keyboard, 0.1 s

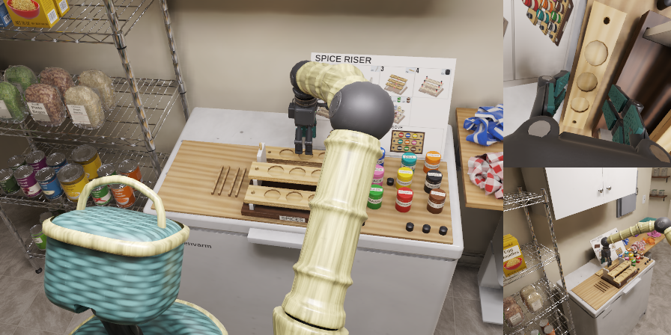R 82 996 1164, -1 100 -1, -22 -1 -98, 70. Camera 1077, -6 68 73, 100 8 0

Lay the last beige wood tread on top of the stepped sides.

> a1 f6
